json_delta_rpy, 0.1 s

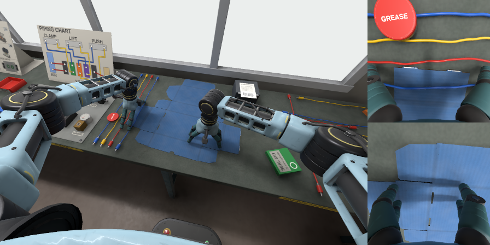R 481 -7 25, 0 0 -100, 2 100 0, 112, tips 19 -66 131, 19 65 132, -19 66 131, -19 -66 131. L 572 364 1, 1 14 -99, 100 -4 0, 112, tips 19 94 113, 19 -95 113, -19 -95 113, -19 95 112. Base. Head 11 52. Camera 128 16 578, 61 12 -79, 20 -98 0

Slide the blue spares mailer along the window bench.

{"right": {"position": {"x": 8.1, "y": 9.9, "z": -0.6}, "rotation": {"roll": -0.1, "pitch": 0.2, "yaw": -1.3}}}
